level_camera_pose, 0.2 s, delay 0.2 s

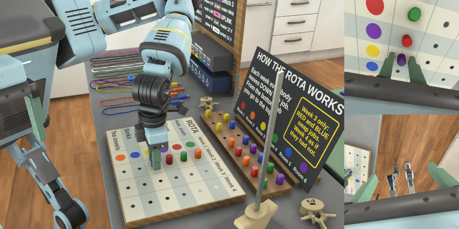R -247 264 356, 0 100 0, -69 0 -72, 110. L -52 528 656, 0 100 0, 29 0 -96, 30. Base. Camera 1307, -1 51 86, 100 1 0
R438566339500600500431500428110 L487632414500600500529500404030 B500500500

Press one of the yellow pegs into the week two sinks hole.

L489624417500600500529500404030
